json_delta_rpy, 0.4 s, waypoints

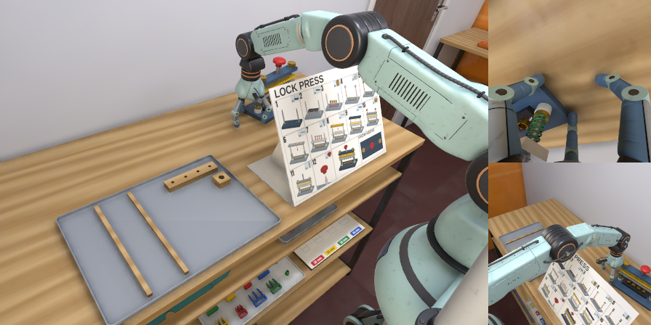R 682 -37 20, 2 -7 -100, 78 63 -3, 86, tips 0 -52 146, 45 27 147, -39 30 146. Base. Camera -32 601 612, 57 -52 -64, -61 -79 9

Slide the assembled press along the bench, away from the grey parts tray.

{"arm": {"position": {"x": 5.0, "y": -55.4, "z": -1.7}, "rotation": {"roll": 1.5, "pitch": 0.4, "yaw": -0.9}, "grip": 0.72, "thumb": {"thumb_x": 0.0, "thumb_y": -5.1, "thumb_z": 1.0}, "index": {"index_x": 1.0, "index_y": 0.0, "index_z": -1.0}, "middle": {"middle_x": -23.0, "middle_y": -6.7, "middle_z": -1.2}}, "base": {"forward": 0.0, "left": 0.1, "turn_left": 0.0}}
